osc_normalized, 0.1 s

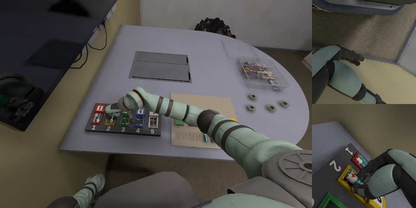R 485 72 791, 7 22 -97, 33 92 23, 10, tips 13 26 105, 18 49 106, 3 49 105. L 109 305 468, -79 60 -5, 8 19 98, 81, tips 13 10 103, 18 -89 104, 3 -90 105. Base. Head -17 46. Camera 151 -24 1326, 54 -21 -81, -29 -96 5

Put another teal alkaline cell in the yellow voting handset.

[0.000, 0.000, 0.000, 0.000, 0.000, 0.000, 0.67, -0.001, -0.011, 0.000, 0.002, 0.011, 0.001, 0.000, 0.008, -0.002, 0.000, 0.000, 0.000, 0.000, 0.000, 0.000, -1.00, 0.000, 0.000, 0.000, 0.000, 0.000, 0.000, 0.000, 0.000, 0.000, 0.000, 0.000, 0.000, 0.000, 0.000]
